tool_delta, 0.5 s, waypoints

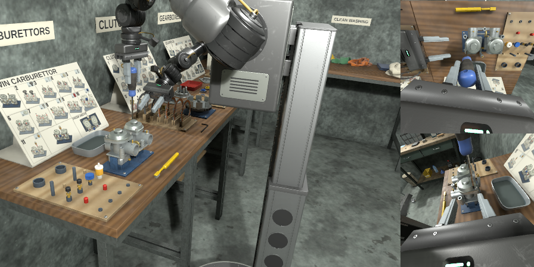R -172 420 1185, -33 42 -84, -93 0 37, 48. L -215 297 1121, 2 100 -2, -56 -1 -83, 33. Base. Camera 1428, 3 40 92, 100 -6 0

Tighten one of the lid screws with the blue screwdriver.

R499502500500500500500 L492503504499497638467 B500500500
